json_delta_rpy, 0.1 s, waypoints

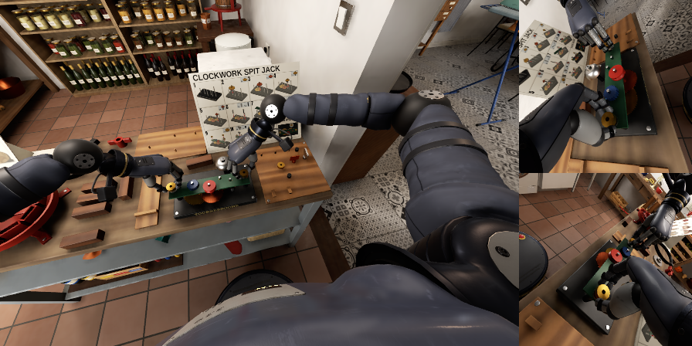R 461 -69 926, 0 0 -100, -16 99 0, 21, tips 15 29 124, 24 65 125, 6 64 125, -10 41 57, -22 41 52. L 473 161 925, 0 0 -100, -31 95 0, 21, tips 15 -28 125, 24 -64 125, 6 -64 125, -10 -41 57, -22 -41 52. Base. Camera 119 -20 1403, 55 -16 -82, -28 -96 0

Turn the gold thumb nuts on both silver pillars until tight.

{"right": {"position": {"x": -0.3, "y": 0.6, "z": 0.2}, "rotation": {"roll": -0.3, "pitch": 0.1, "yaw": -33.4}, "grip": 0.07, "thumb": {"thumb_x": 3.1, "thumb_y": 16.1, "thumb_z": -5.0}, "index": {"index_x": -1.4, "index_y": -7.4, "index_z": -2.0}, "middle": {"middle_x": -0.1, "middle_y": -4.9, "middle_z": -2.1}, "ring": {"ring_x": 0.0, "ring_y": 2.3, "ring_z": -1.7}, "little": {"little_x": 0.2, "little_y": 0.4, "little_z": -0.9}}, "left": {"position": {"x": -0.2, "y": -1.4, "z": -0.3}, "rotation": {"roll": 0.0, "pitch": -0.2, "yaw": -31.0}, "grip": 0.08, "thumb": {"thumb_x": 1.0, "thumb_y": -15.5, "thumb_z": -5.0}, "index": {"index_x": -1.6, "index_y": 7.8, "index_z": -2.3}, "middle": {"middle_x": -0.2, "middle_y": 5.0, "middle_z": -1.8}, "ring": {"ring_x": -0.5, "ring_y": -1.5, "ring_z": -1.0}, "little": {"little_x": 0.4, "little_y": 0.1, "little_z": 0.0}}, "base": {"forward": 0.1, "left": 0.0, "turn_left": 0.0}}
